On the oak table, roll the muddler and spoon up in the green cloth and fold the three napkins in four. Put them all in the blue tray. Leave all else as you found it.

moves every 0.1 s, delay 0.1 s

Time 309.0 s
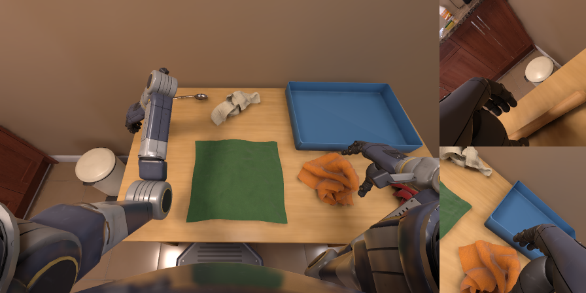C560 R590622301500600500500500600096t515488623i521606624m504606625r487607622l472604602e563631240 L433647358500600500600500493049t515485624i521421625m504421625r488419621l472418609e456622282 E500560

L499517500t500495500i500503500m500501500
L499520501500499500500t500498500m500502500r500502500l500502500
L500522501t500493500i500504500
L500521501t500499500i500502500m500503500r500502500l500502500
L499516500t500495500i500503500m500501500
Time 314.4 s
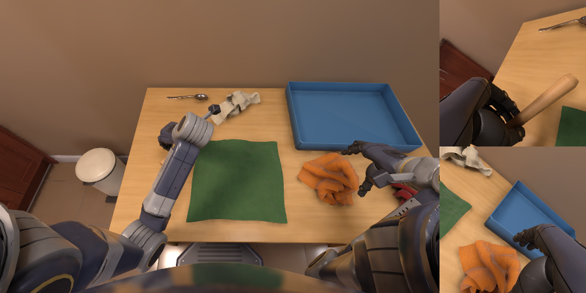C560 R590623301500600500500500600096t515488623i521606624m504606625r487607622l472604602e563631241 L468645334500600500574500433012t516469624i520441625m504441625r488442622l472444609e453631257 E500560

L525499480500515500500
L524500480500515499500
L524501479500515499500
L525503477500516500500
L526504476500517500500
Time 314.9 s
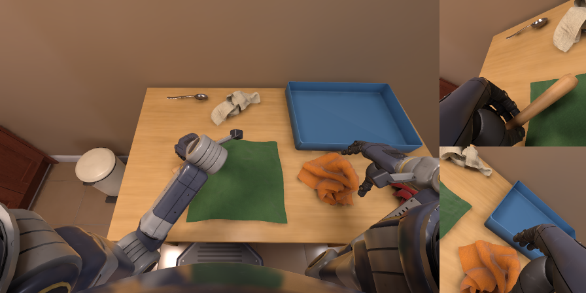C560 R590623301500600500500500600096t515488623i521606624m504606625r487607622l472604602e563631241 L482645323500600500551500414012t516469624i520441625m504441625r488442622l472444609e450632250 E500560

L526504476500517499500
L525505476500517500500
L524506477500516500500
L523506478500515499500
L521507479500514499500
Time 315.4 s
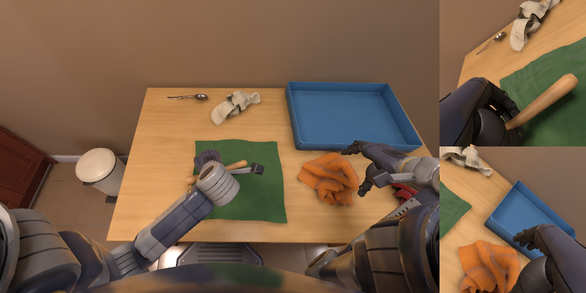C560 R590623301500600500500500600096t515488623i521606624m504606625r487607622l472604602e563631241 L497648310500600500521500402012t516469624i520441625m504441625r488442622l472444609e445632245 E500560

L518507482500513500500
L514507485500510500500
L510507489500507500500
L506508493500505500500
L502508496
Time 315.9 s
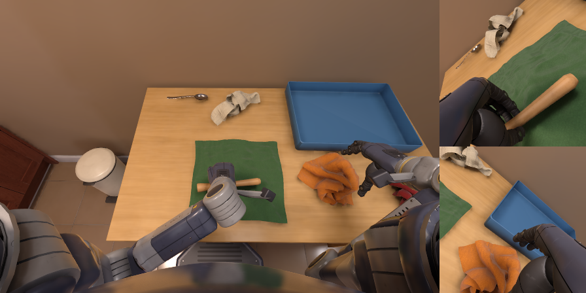C560 R590623301500600500500500600096t515488623i521606624m504606625r487607622l472604602e563631241 L505653303500600500501500400012t516469624i520441625m504441625r488442622l472444609e442632242 E500560

L500509498
L500511499500500499500
L499512499
L499511499
L499509499
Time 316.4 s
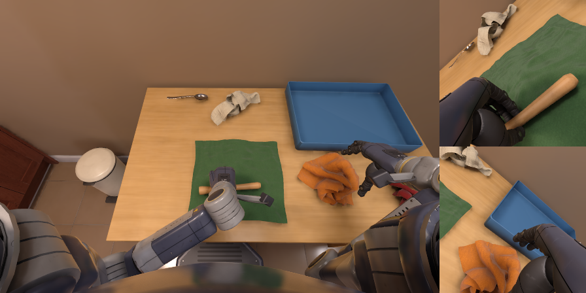C560 R590623301500600500500500600096t515488623i521606624m504606625r487607622l472604602e563631241 L506659302500600500500500400012t516469624i520441625m504441625r488442622l472444609e440632240 E500560

L499507500t498481493i500512496
L499504500
hold
hold
L499499499500502500500
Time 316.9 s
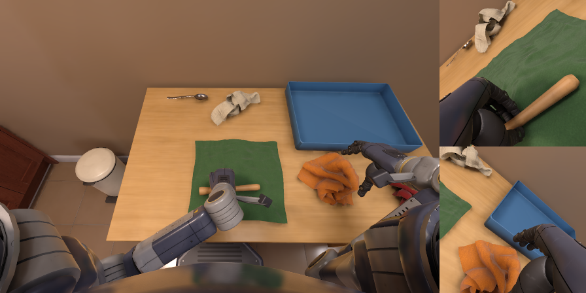C560 R590623301500600500500500600096t515488623i521606624m504606625r487607622l472604602e563631241 L506662302500600500500500400012t515469624i521441626m504441625r488442622l472444609e439632239 E500560

L499499499500505500500
L500500499500505500500
L500500499500504500500
L499500499500503500500
hold
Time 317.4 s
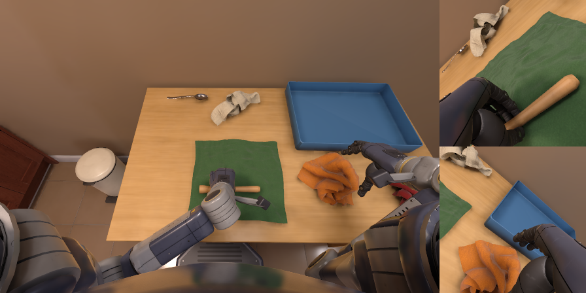C560 R590623301500600500500500600096t515488623i521606624m504606625r487607622l472604602e563631241 L506662302500600500493500400012t515469624i521441626m504441625r488442622l472444609e438631238 E500560

hold
Lt499485496i500509497m500503499
Lt500495499i500503499m500501500r500501500
Lt500501500i500499500m500499500r500499500l500499500
Lt500502500i500498500m500498500r500498500l500497500
Lt500503500i500497500m500496500r500496500l500496500
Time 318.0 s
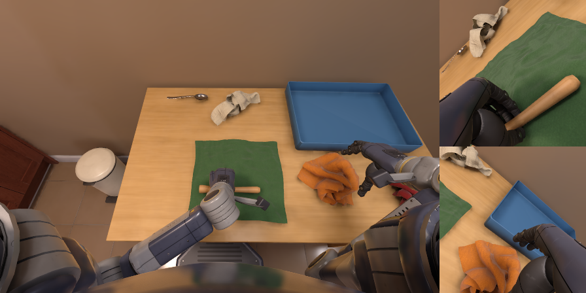C560 R590623301500600500500500600096t515488623i521606624m504606625r487607622l472604602e563631241 L506662302500600500492500400015t515470625i521441626m504441625r488442622l472444609e438631237 E500560

Lt500503500i500496500m500495500r500495500l500495500
Lt500508500i500489500m500490500r500490500l499486500
Lt500505500r500490500l498486500
Li500493500l500490500
Ll501496500
